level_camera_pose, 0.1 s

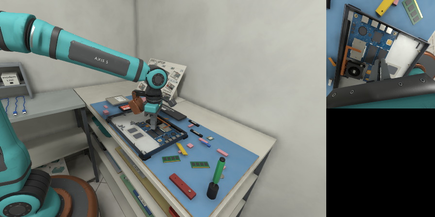R -24 361 566, 1 100 -1, -25 -1 -97, 5. Camera 431, 2 43 90, 100 -5 0
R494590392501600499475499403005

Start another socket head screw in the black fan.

R488591406500600500515500401000
